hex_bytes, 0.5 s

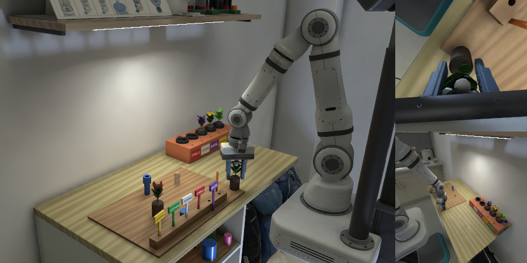R 155 604 1187, 0 100 0, -99 0 -13, 40. Base. Camera 665, 1 35 94, 100 -3 0

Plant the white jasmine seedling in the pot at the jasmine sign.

5318EE640800800800A3A800800800
